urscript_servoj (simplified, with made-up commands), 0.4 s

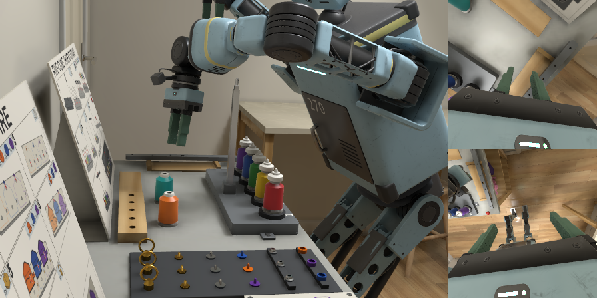R joints 160 34 -90 100 -52 105 -109, 406 -148 336, 0 0 -100, 0 -100 0, 110. L joints 138 16 -110 92 -84 82 -93, 542 84 77, 15 18 -97, 26 -96 -14, 36. Torso joints 382. Base. Camera 821 1285 383, -30 -92 -25, -95 30 7
right: servoj([2.7898, 0.6017, -1.5759, 1.7462, -0.9024, 1.8406, -1.9027])
right: rq_move(0)
left: servoj([2.4024, 0.2810, -1.9273, 1.6032, -1.4622, 1.4374, -1.6292])
left: rq_move(171)
set_torso([0.382])
set_base([0.000, 0.000, 0.0000])

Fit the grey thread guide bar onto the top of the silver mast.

left: servoj([2.3214, 0.2206, -1.8684, 1.4289, -1.3747, 1.4039, -1.9741])
set_base([0.000, 0.000, -0.0001])
